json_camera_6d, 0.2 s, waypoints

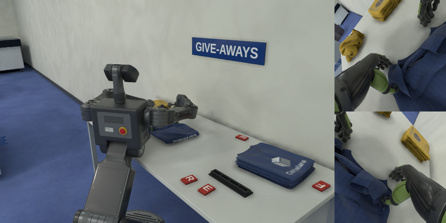R 52 82 2164, 10 96 25, -58 -15 80, 65, tips 14 6 124, 21 86 125, 4 86 125, -12 86 122, -27 88 110. L -126 125 2060, 9 97 22, 30 18 -94, 68, tips 15 -5 124, 21 -88 125, 4 -88 125, -13 -88 122, -27 -87 110. Base. Camera 828, -3 -94 -34
{"right": {"position": [0.052, 0.082, 2.164], "rotation": [-0.809, 0.228, -0.542, -0.579, -0.148, 0.802], "gripper": 0.065, "thumb": [0.014, 0.006, 0.124], "index": [0.021, 0.086, 0.125], "middle": [0.004, 0.086, 0.125], "ring": [-0.012, 0.086, 0.122], "little": [-0.027, 0.088, 0.110]}, "left": {"position": [-0.126, 0.125, 2.060], "rotation": [0.950, -0.147, 0.275, 0.299, 0.185, -0.936], "gripper": 0.068, "thumb": [0.015, -0.005, 0.124], "index": [0.021, -0.088, 0.125], "middle": [0.004, -0.088, 0.125], "ring": [-0.013, -0.088, 0.122], "little": [-0.027, -0.087, 0.110]}, "base": [0.000, 0.000, 0.000]}

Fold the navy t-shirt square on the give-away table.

{"right": {"position": [0.052, 0.083, 2.163], "rotation": [-0.809, 0.227, -0.542, -0.579, -0.151, 0.801], "gripper": 0.055, "thumb": [0.015, 0.011, 0.124], "index": [0.021, 0.081, 0.125], "middle": [0.004, 0.082, 0.125], "ring": [-0.012, 0.083, 0.122], "little": [-0.027, 0.086, 0.110]}, "left": {"position": [-0.125, 0.129, 2.059], "rotation": [0.950, -0.145, 0.275, 0.299, 0.190, -0.935], "gripper": 0.059, "thumb": [0.015, -0.010, 0.124], "index": [0.021, -0.084, 0.125], "middle": [0.004, -0.084, 0.125], "ring": [-0.013, -0.084, 0.122], "little": [-0.027, -0.086, 0.109]}, "base": [0.000, 0.000, 0.001]}
